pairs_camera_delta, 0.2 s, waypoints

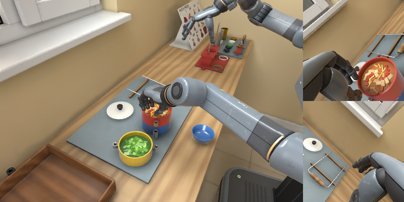R 197 -264 841, -3 78 63, -94 -24 26, 96, tips 17 -13 122, 29 106 124, 6 107 125, -18 107 121. L 8 27 710, -18 65 74, 58 67 -45, 21, tips 16 -28 123, 25 -65 124, 6 -65 124, -14 -66 121. Camera 619, 3 -78 -63

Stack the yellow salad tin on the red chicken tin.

R: position x=+0 y=+0 z=+0 | L: position x=-27 y=+13 z=-2 rotation rx=-7.0 ry=+4.6 rz=-2.9 grip=+1 thumb thumb_x=+0 thumb_y=+0 thumb_z=+0 index index_x=+0 index_y=+1 index_z=+1 middle middle_x=+0 middle_y=+0 middle_z=+0 ring ring_x=+0 ring_y=+1 ring_z=+0
